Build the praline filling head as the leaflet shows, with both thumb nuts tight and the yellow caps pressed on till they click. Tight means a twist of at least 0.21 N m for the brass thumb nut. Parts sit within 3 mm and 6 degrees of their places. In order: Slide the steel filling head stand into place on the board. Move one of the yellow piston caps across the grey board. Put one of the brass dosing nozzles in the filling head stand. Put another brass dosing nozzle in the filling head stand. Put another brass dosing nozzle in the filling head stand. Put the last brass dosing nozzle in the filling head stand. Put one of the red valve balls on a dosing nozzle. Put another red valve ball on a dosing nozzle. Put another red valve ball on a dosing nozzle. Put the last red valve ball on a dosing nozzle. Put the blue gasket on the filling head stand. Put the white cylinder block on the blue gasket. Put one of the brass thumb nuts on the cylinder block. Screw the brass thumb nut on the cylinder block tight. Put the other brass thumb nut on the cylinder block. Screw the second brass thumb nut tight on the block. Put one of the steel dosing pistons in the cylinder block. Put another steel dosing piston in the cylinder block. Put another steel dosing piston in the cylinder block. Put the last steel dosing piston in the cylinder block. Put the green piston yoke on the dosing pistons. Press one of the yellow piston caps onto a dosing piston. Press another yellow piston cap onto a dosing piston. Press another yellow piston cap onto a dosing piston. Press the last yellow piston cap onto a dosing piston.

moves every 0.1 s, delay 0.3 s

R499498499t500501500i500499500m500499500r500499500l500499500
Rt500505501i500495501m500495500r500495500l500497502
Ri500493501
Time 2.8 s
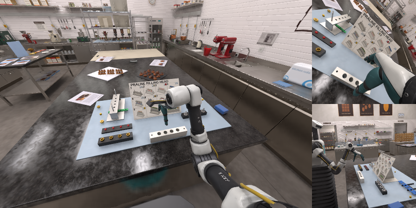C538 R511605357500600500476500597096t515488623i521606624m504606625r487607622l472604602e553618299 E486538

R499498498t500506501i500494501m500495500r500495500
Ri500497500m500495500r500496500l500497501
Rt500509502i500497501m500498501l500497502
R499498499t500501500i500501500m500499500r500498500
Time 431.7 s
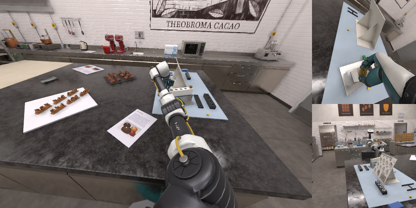C536 R526600443499600500565501576019t515531624i524564625m506566625r491541558l479540553e519577347 E442534

Rr500501499
Rt502518494m500492497
R502498496500498500500t501508498i499495499m500496499
R502498496500496500500t500499500i500501500m500501500r500499501
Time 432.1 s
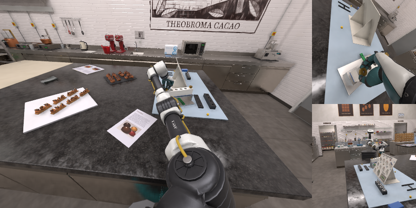C536 R525600443500600500567500574019t515531624i525564626m506566625r490542556l478541551e518577347 E442534

R502498497500485500500t500497500i500503500m500502500
R502499497500470500500t499496500i499504500m500504500
R503498498500459500500
R502497498501454500500t500498500
R500497497501452500500t500498500i500502500m500498500r500500502l500499501
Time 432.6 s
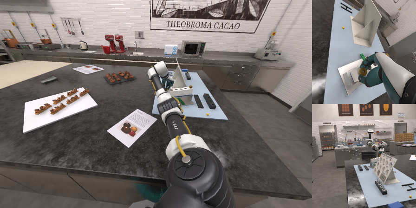C536 R526600443500600500557500582024t515529624i525567626m506569625r490541557l478541551e526580346 E442534

R498497496500455500500t500498500i500501500m500498500l500499503
R498496497500462501500i500500499r500500504
R498497498500467501500r500499504l501499506
R499497498501470501500l501499504
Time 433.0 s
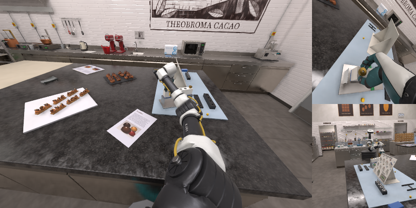C536 R526601443501600500507500600029t515526624i524570626m506571625r490541558l478541552e545577343 E442534

R499498497501475501500t500505500i500496500m500495500r500500505l501499504
R499499497501485500500r500500504
Ri500496500m500495500
R500498496500501500500t500499500i500496500m500501500
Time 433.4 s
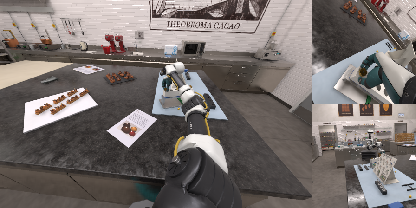C536 R526600443500600500456500590029t515525624i524570625m506569625r490540563l479539558e546572344 E442534

R501498496500510500500i500496501
R501499496500520500500t500502499i499500500m500498499
R500499496500527500500t501510498i499497499m500494498r500500499
R500498496500530500500t502517496i499493497m500490497r500500497l500500498
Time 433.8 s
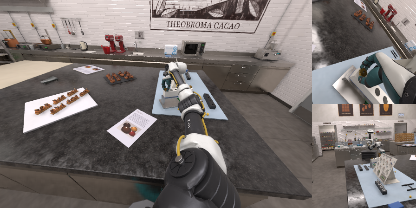C536 R525600443500600500449500586024t515527625i524565625m506566626r490540566l479539559e544572345 E442534

R500498497500535500500t502521493i498489496m500488495l501500497
R500498497500540500500t502513496i499493498m500491497r500500497
R500498497500545500500r500500497l501501497
R501498497500545500500t502515496i499492498m499490497r500500497
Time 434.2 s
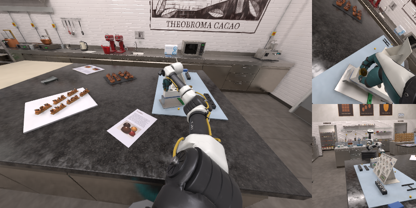C536 R525600443500600500485500599020t515530624i524565625m506566625r490540564l479539558e549575343 E442534

R501498497500544500500t501518494i498491497m499490496r500500497l500500498
R500497496500538499500t501520494i498490497m499489496r500500497l500500498
R500497496500523499500t501520493m500490496l500500498
Rr500501498l500501498
